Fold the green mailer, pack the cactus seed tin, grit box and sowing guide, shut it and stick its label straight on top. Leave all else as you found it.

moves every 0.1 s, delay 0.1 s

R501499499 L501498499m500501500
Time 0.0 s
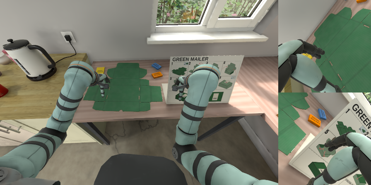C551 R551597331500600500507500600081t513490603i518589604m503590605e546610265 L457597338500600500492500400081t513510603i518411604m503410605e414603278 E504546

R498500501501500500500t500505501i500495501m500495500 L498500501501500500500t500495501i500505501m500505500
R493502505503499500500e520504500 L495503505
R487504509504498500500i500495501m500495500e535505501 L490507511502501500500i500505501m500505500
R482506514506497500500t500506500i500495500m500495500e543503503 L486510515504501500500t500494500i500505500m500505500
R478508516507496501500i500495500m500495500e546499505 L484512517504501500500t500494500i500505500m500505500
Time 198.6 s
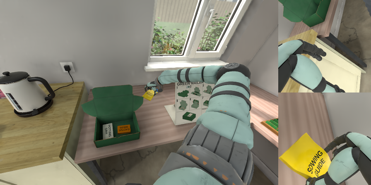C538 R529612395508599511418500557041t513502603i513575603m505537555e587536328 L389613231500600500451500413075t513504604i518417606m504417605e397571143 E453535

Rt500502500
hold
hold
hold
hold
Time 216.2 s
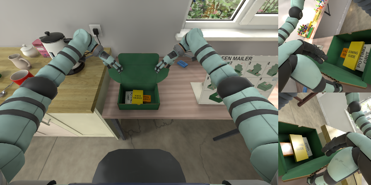C553 R534594360472596508415480451052t513507605i517572606m504572605e584566301 L468594360528596509414520547053t513494605i518430605m503428605e416565301 E500548

R502499497501513501500i501496500m500495500 L498499498501489499500t500496500i500504500m500505500
R502500497501512500500i500496500m500495500 L499500498501488500500t500495500i500503500m500504500
R501499497500512500500t500503500i500495500m500495500 L499499497500488500500t500495500i500505500m500505500
R500499495500512501500t500503500i500495500 L499499495500488499500t500495500m500505500
R500499494501513501500t501504500i500495500m499494500 L500499494501488499500t500495500i500504500m500505500
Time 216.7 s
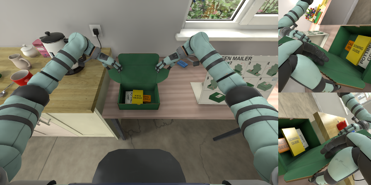C553 R535594360475596515407480470044t512510605i518567606m504567606e593571296 L468594360525596515406520529044t513489604i518434605m504432605e408569296 E500548

R500500493501513501500t501504500 L501499493501488500500t501496500m500505500
R500500492501512501500t502505500i500496500m499494499 L501499492501487500500t501496500i500504500m500506500
R500500492501512500500m500494499 L501499492501488499500t501496500m500503500
R499500492501512500500t502505500i500495500m500496499 L502500492501489499500t501496500i500505500m499500499
R498499492501512501500t502505500m500498499 L502500492501488499500t502495500
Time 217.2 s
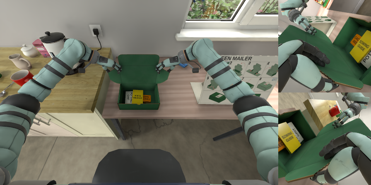C553 R535594357479595523402479495034t511515605i518559606m504563606e600576289 L468594357522595522402521505034t511485604i518441605m504436606e401573289 E500548

R498499492501511501500t502506500i500496500 L503499492501488499500i500504500
R497500493501511501500 L504499493501489500500t502495500
R496500493501511501500t501507500i500497500m500499500 L504500493501490500500t502495500i500503500
R495500493501510501500 L505499493501490499500t502495500
R494500493501510501500t501508500i500496500 L506500493501489499500t502492500i500503500
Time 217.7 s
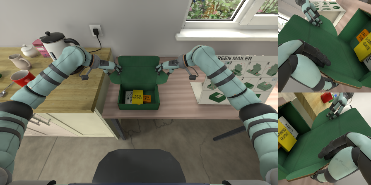C553 R533595353483594529404478516029t511517605i518554606m504562605e605579284 L469595353517594528404522484030t511483605i517446605m503436605e395575284 E500548

R492500493501514501500t502508500 L508501493501486499500t502495499i500502499m500501500
R489500492501517501500t502507498i500497499m500498499 L510501492501484499500t502489498i500506498m500503500
R489501494501516501500t502513497i500494498m500496499 L511501494502484499500t503484496i500509497m501505499
R490501496502515501500t502514496i500494498m500495499 L510500496502485499500t503485496
R491500497502515502500t503517495i499492497m500495499 L509500498501485498500t502486496i500506498m500504499
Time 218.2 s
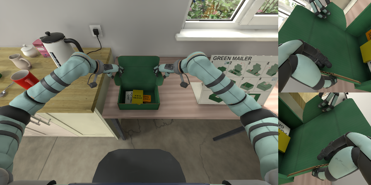C553 R529595351490593534411476540019t511523605i518549605m504560605e606582281 L473595351510593534412524460018t512477604i518453604m503439605e394578281 E500548

R491499498501514502500t503515495i499493497m500496499 L509499498501486498500t502489496i500504498
R494499498501509501500t503514495i499493497m500495499 L506498497501491499500t502488496i499506498m500505499
Ri500493498m500496499 L502498498i499506498
Ri500492497m500496499 Li499507498m500504500
Rt503512496i500491497 Lt502492498i500507498
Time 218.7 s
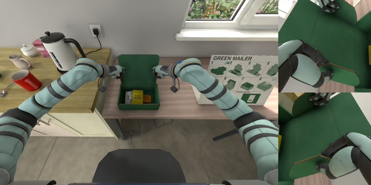C553 R526596350495592538421473555002t512533602i517543603m504553603e603587280 L476596350506593537421527444004t512468602i517457603m504445603e397582281 E500548

Rt503513495i499491496m500497499 L501499498t502498500i500503500m500499501
R500500495502499500500i499491496m500498500 L500500496502501500500t502499500
R500502491504498500500t503514495i499490496m500498500 L500502492505502500500t502497499
R501504487507498500500 L500505487508503500500t502494498i500504498m500501500
R501507483510497500500i499489495m500498499 L499508484510504500500t502491497i500504498
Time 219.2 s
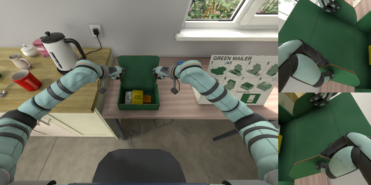C553 R526596348494591540420471553000t511533602i517542604m504551603e603588279 L476596348506591541421529447005t512470603i517458604m504445604e396583279 E500548

R501510482513496500500t504515494i499488495m500497499 L499511483513505500500t503490496i500505497m500502499
R501513482515495500500 L499513482515505500500t503488496i500507497m500502499
R501515483515493500500 L499515483515506500500t503488495i500508496m500502499
R502515485514492499500 L499515484514508501500t503488496i499509496
R502515487513491498500 L499515486513510503500t503487496i499511496m500503500
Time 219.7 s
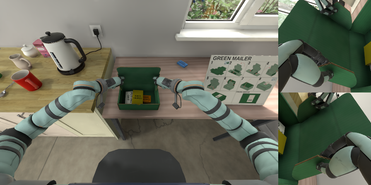C553 R527601341490580559417461540000t511533603i517542604m504550603e608597264 L476601341510580559417539461002t512468602i518458603m504448603e393593266 E500548

R502515488513489496500 L498515488513511504500
R502515490512488495500 L497514490512511504500t503486495i498512495m500503500
R503514492511488495500i499488494m500500501 L498515491510512505500t503484494i494511495m500503500
R503513493509488494500 L498513494509513507500i496512494
R503512495508488492500 L497512496509513508500i498515494
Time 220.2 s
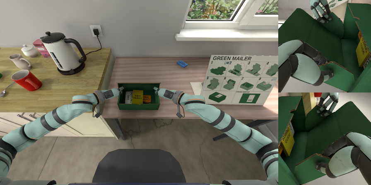C553 R528609335480564575409460510000t512533603i517542605m504549603e615594256 L475610335520564574409540490000t512467603i518458605m504451603e386590258 E500548

R504511496508488492500t503510497i500491496 L496512496508512508500i498515493
R504511496507488492500t504511496i500490495 L496511496507512508500
R503508496506490493500t504513495i500488494m500499499 L497508497506510506500
R503506497504493495500t503514494i500485493m500498499 L497506497504507505500t503488496i499512495m500499500
R502503498502496498500t503513495i500484492 L498503498502504503500t501497499i500505498m500500499
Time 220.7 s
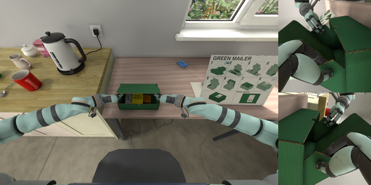C553 R529615332472555578405474485000t512535603i516545605m504549604e622580262 L473615333529556578405527516000t512466603i517457606m504452603e381578263 E500548

Rt503512495i500483492 Lt500502500i501502500m500499500
Lt501503500i502501499
R502500498499500499500 Lt501503500i501501499m500498500
Lt500503500i500500499m500497500
R501500499 Lt500506500i500495499m500494500
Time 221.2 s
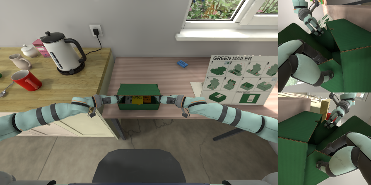C553 R530616332470554578405476481000t513536603i520544605m504549603e623577263 L473616332530555578405524520004t512469603i517454606m504450604e380575264 E500548

Lt500511501i500486499m500489501
Lt501509501i500483498
Lt501507501i501490499m500495501
R501500499i496483491m500499500 Li501498501m500500501
Li500502501
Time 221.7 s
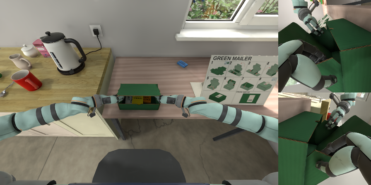C553 R530616332470555578405476481000t513535603i520544605m504549603e623577264 L473616332530555578405524520028t512479604i517438604m504439605e380575265 E500548

hold
Li500501500
hold
L500499499
Ri497482491m500500499
L500498497
L500497489498500499500
L498496480494500498500
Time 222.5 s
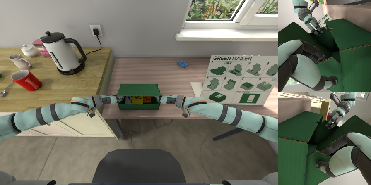C553 R530616332470555578405476481000t512535603i518544605m504549603e623577263 L473616332530555578405524520028t512481604i518440605m504440605e380575264 E500548

L490494476489499497500
Rt503511495i499481490m500500501 L482492478486499496500
L475491487484500495500
Ri499482490m500498499 L471489498483499495500
L474483508484496496500
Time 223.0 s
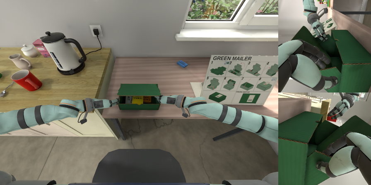C553 R530616332471555578405476481000t512535603i517544605m504549604e623577264 L466614322533568565407534513028t512481604i518440605m504440605e374561261 E500548

L484477513485493497500
L498472519486490498500
L509468524488488499500
L514465527489487500500
L516465526489487500500t500501500i500499500m500499500
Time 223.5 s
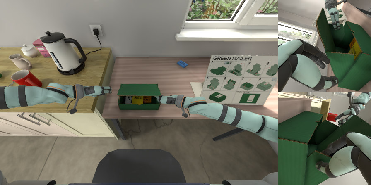C553 R530616332471555578405476481000t512534603i517543605m504548603e623577264 L459602330529582549409540488028t512481604i518440605m504440605e375539268 E500548

L518468523490487500500
L522472518490487499500t500503500i500497500m500497500
L530482508489487499500t500504500i500496500m500496500
L538490500489486500500t500503500i500498500m500497500
Rm500500501 L542494495490486500500t500506500i500495500m500494500
